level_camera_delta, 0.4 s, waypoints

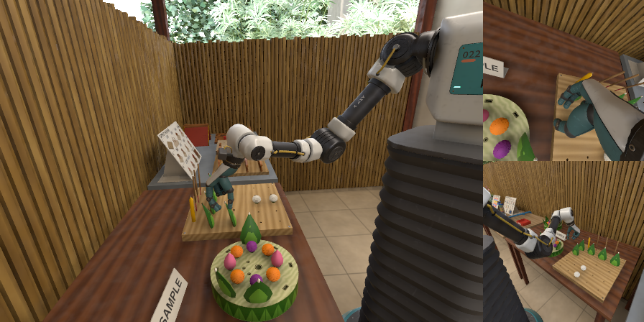R -74 380 659, 18 96 -22, -91 25 33, 28, tips 15 25 124, 24 68 125, 6 68 125, -10 40 66, -21 39 60. Base. Camera 493, -1 33 94, 100 4 0

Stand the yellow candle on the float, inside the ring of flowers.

R500500498500500500501t500501500i500500500m500500500r500500499l500500499 B471441545
